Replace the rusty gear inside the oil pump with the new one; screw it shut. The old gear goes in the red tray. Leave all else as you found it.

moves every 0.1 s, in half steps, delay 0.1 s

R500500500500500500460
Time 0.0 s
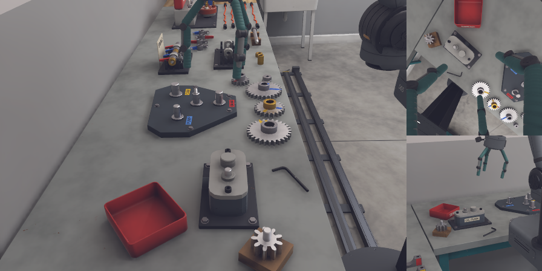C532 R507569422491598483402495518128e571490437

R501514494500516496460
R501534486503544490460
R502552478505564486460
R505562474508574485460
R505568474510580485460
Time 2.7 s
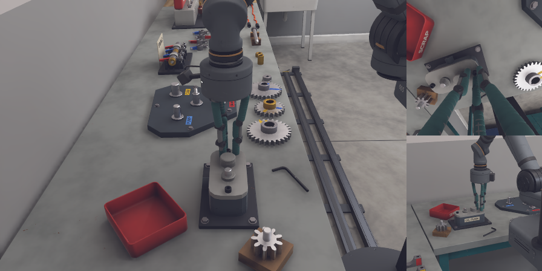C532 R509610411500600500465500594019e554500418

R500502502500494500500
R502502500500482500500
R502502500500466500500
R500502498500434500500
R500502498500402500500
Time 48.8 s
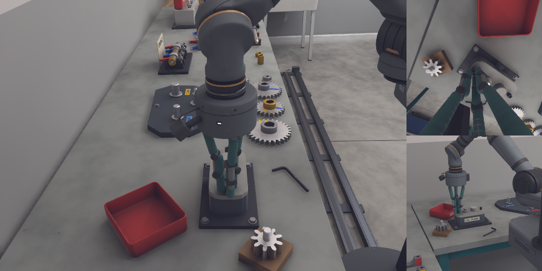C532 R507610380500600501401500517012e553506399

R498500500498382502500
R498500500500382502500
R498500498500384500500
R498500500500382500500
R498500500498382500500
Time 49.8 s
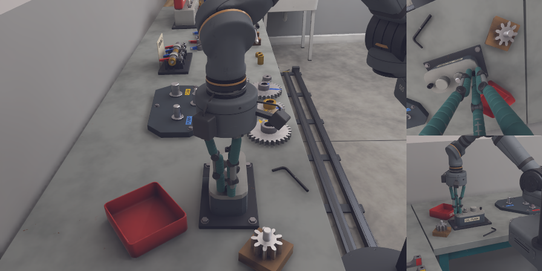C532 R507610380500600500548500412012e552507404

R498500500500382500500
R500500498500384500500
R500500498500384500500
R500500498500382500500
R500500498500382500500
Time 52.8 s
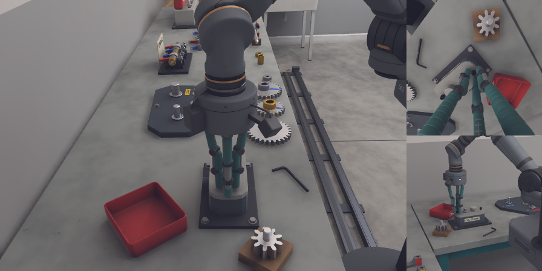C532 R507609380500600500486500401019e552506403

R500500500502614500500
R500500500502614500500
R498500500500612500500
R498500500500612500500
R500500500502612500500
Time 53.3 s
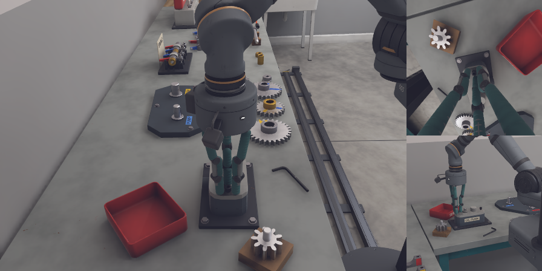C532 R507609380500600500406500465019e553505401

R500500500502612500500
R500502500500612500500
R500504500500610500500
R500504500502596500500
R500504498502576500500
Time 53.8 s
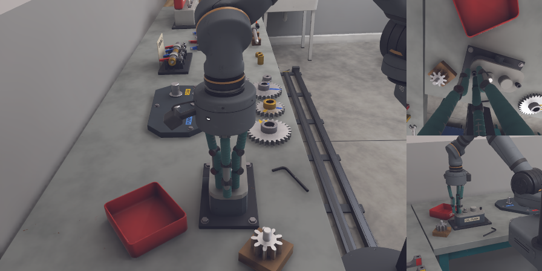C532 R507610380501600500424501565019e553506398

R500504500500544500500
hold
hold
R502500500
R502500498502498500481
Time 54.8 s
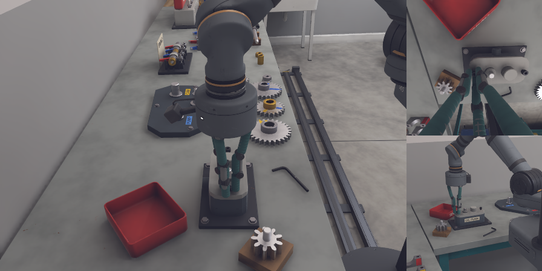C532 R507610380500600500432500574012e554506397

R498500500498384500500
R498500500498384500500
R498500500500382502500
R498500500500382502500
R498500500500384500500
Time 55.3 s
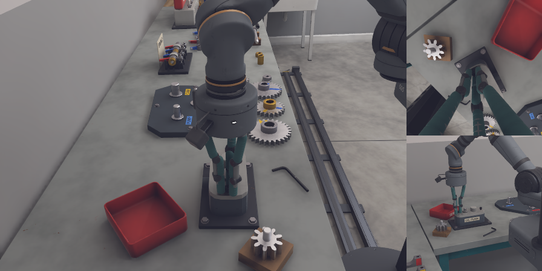C532 R507610380500600500404500472011e552506401

R498500500500384500500
R498500500498382500500
R498500498500382500500
R498500498500382500500
R498500500500384500500
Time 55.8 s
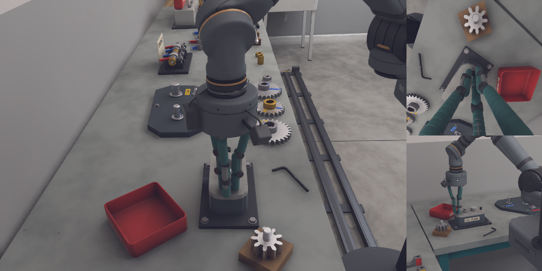C532 R507610380500600500483500401011e552506403

R498500500500384500500
R498500500500382500500
R498500498500384500500
R498500498500384500500
R500500498500382500500
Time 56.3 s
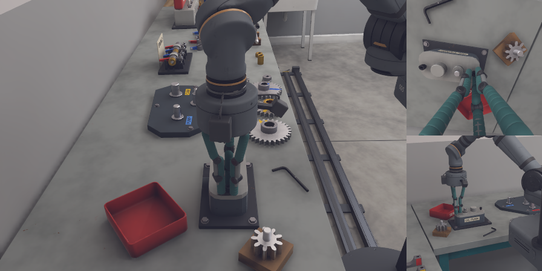C532 R507610380500600500581500441011e552507405

R500500498500382500500
R500500498500382500500
R500500500500382500500
R500500500500384500500
R500500498500384500500
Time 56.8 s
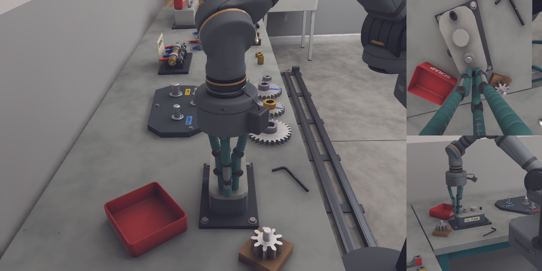C532 R507610380500600500588500547011e551508406

R500500498500390500500
R500500498500432500500
hold
hold
R500500500500500500500
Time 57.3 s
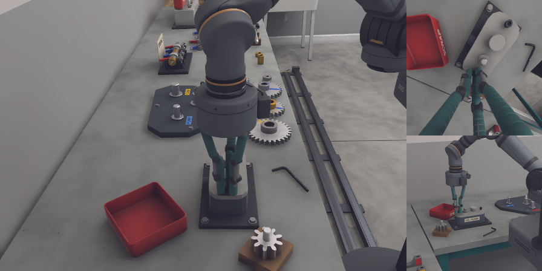C532 R507610380500600500533500594011e551509407

hold
R500500498500502500510
R500498498500506500507
R500498498500516500500
R498496502500550500500
R500496502500586500500
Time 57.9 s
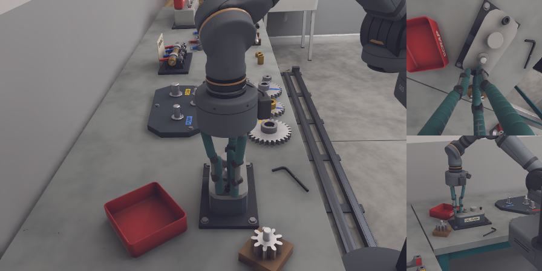C532 R507610379500600500543500590019e551509407

R500498500500604500500
R500498500500608500500
R500498500500612500500
R500500500500614500500
R500500500500612500500
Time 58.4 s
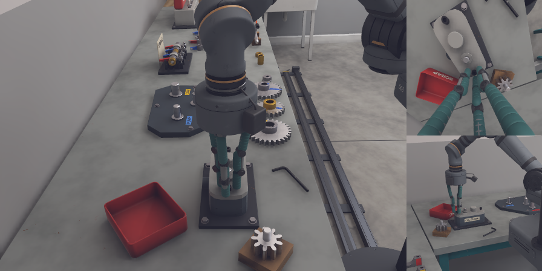C532 R507609380500600500599500512019e552508406

R500500500500612500500
R500500500500612500500
R500500500500614500500
R500500500500614500500
R500500500500612500500
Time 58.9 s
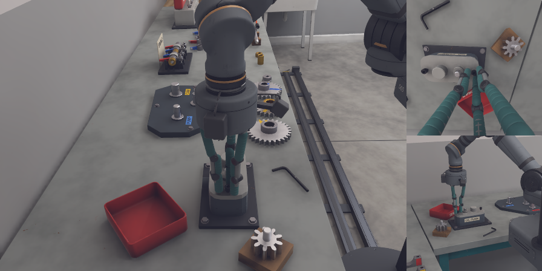C532 R507609380500600500558500418019e552507405

R500500500500612500500
R500500500500612500500
R500500500500614500500
R500500500500614500500
R500500500500612500500
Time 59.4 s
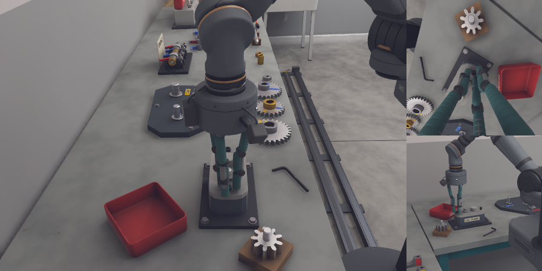C532 R507609380500600500455500411019e552506403

R500500500500612500500
R500500500502612500500
R500500500502612500500
R500500500500614500500
R500500500500614500500
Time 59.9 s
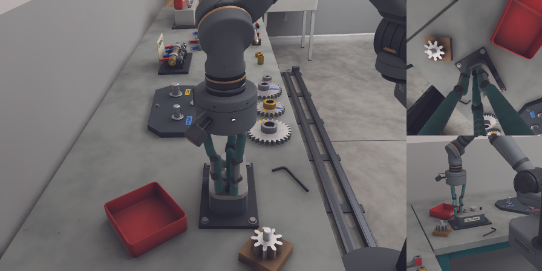C532 R507609380500600500400500496019e553505400

R500502500502612500500
R500504500502608500500
R500504500500596500500
R500504500500576500500
R500504500500544500500
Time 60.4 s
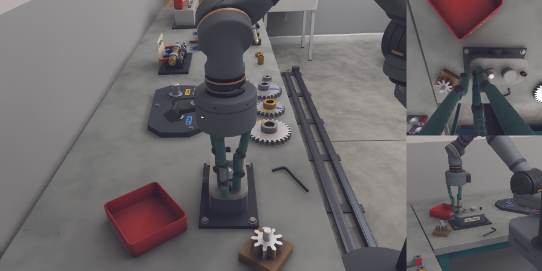C532 R507610380500600500442500581019e554506398

hold
R500500500
hold
R500500500500498500481
R500500500500490500500
R500500500500474500500
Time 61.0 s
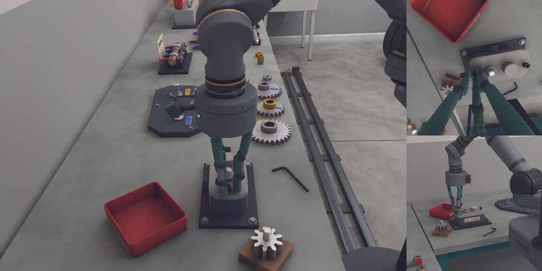C532 R507610380500600500452500588018e554506397

R500500500500438500500
R498498500500402500500
R498498500500386500500
R498498500500382502500
R498498500498384502500
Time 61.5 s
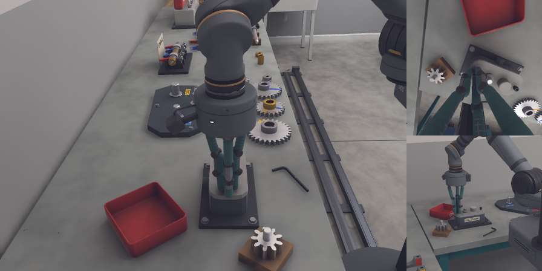C532 R507610380501600501408500538011e553506399

R498498500498382500500
R498498500500384500500
R498498498500382502500
R498498498498384500500
R498498500498384500500
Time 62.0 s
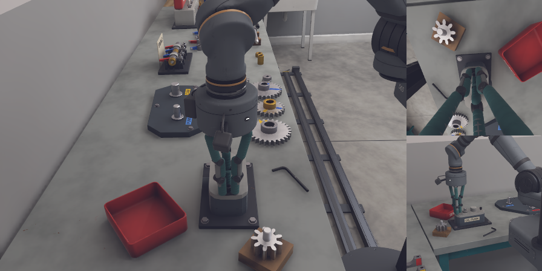C532 R507610380500600501425500433011e553506401

R498498500500382500500
R498498500500384502500
R498498498500384500500
R498498498500382500500
R498498498498382500500
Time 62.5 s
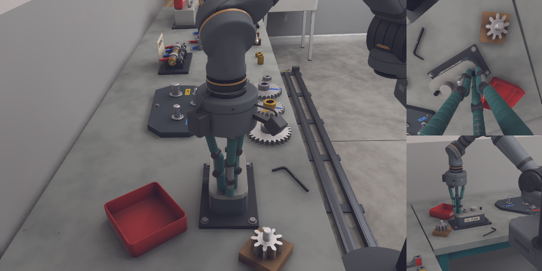C532 R507610380500600500526500403011e552507403

R498498500498382500500
R498498500500382500500
R500500498500384502500
R500500498500384502500
R500498498500382500500
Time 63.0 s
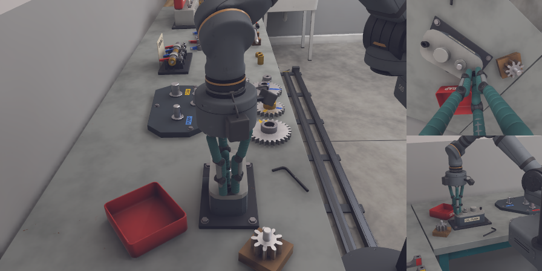C532 R507610380500600500598500482011e552507405

R500498498500384500500
R500498500500384500500
R500496500500382500500
R500496498500392500500
R500498500500432500500
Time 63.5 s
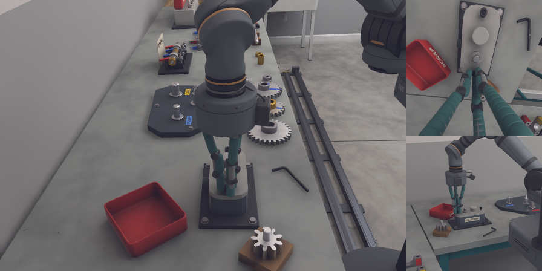C532 R507610380500600500560500580011e551508406

R500500500500476500500
R500500500
R500500500500500500500
hold
R500500500500500500510
R500500500500500500507
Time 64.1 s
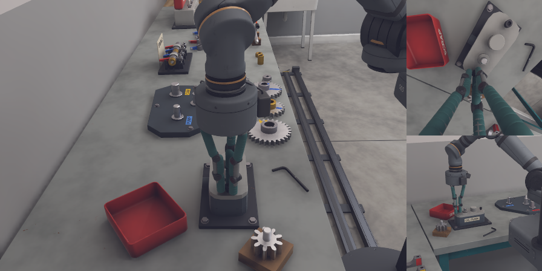C532 R507609380500600500533500594011e551509407

hold
hold
hold
hold
R500496500
R500486500
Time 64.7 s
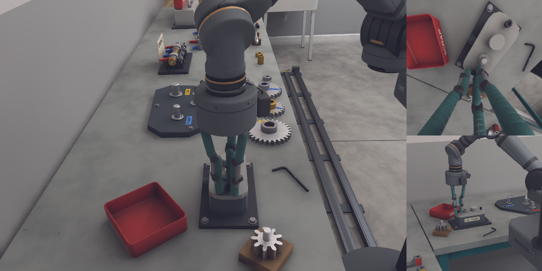C532 R507609380500600500533500594019e551509407

R500476500
R500472500
R500474500
R500486500
hold
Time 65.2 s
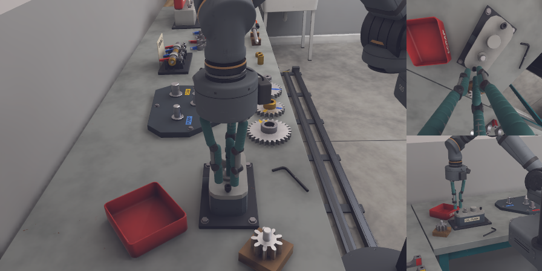C532 R507603380500600500533500594019e553506408

hold
hold
hold
R500498518500506500523
R502498538500512500500
R502498555500518500500
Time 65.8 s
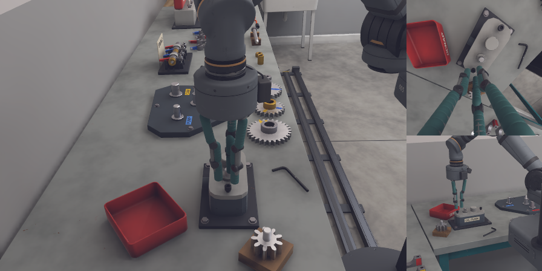C532 R507603382500600500536500593023e553506408

R504498563500520500500
R504498563500520500500
R504502561500520500500
R503514547500516498500
R503528530500510498500
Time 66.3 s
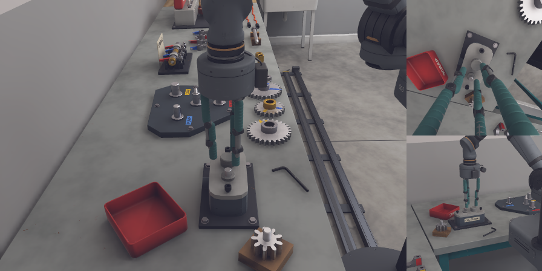C532 R508603399500600500552500585042e555502419

R501532512
R500526502
R500514500
hold
hold
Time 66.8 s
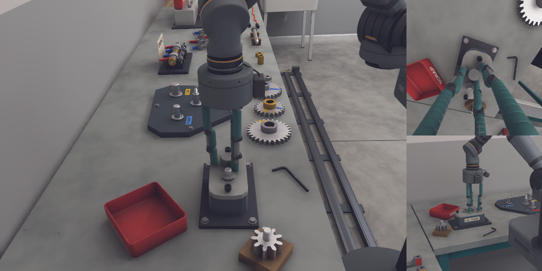C532 R508609401501600500555500584042e553504421

R500500500500498502460
R500500500500498500460
R500500500500500500460
hold
R500500500
R500498500
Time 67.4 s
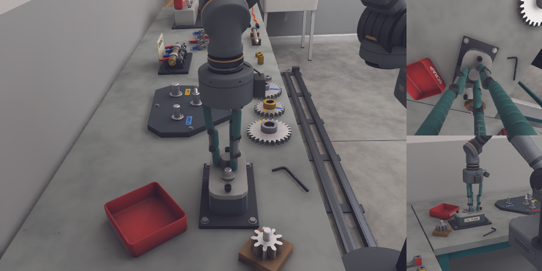C532 R508609401500600500554500584031e553504421

R500496500
R500492500
R500488500
R500488500
R500492500
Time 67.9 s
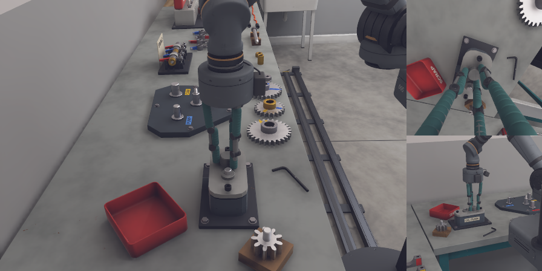C532 R508608401500600500554500584031e554503421

R500492500
hold
hold
hold
R500488500
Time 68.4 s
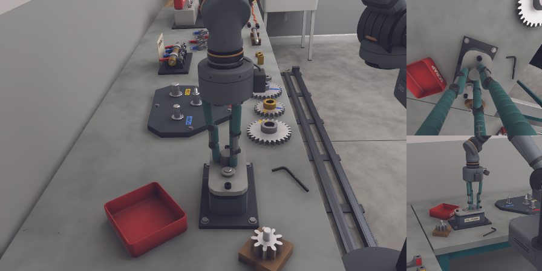C532 R508607401500600500554500584031e554503421

R500476500
R500468500
R502466502500504500500
R501466512500520500500
R499468526500536500500
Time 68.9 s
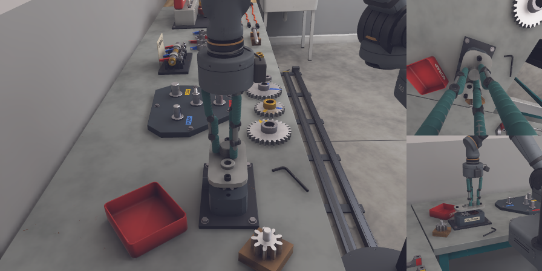C532 R508601402500600500555500583031e556501422

R502480542498554500500
R503492553498568500500
R502498559500574500500
R502498557500572500500
R502498555500572498500
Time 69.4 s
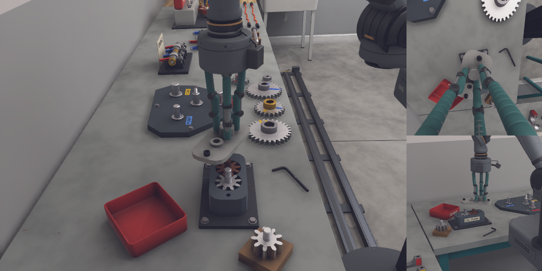C532 R508597413500600500590500543031e559497429

R502498557500574498500
R500502556500574500500
R500508556500572500500
R502528555500570500500
R503552549502564500500
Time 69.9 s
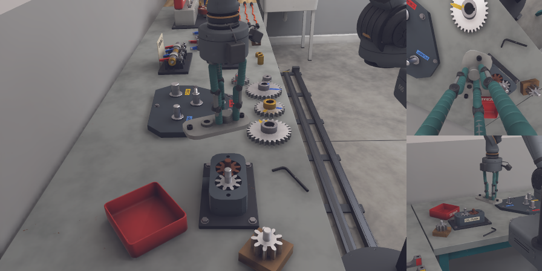C532 R509598429500600500597500474031e559496436

R501570530502540502500
R499576510500514502500
R500568500
R500554500
R502540500
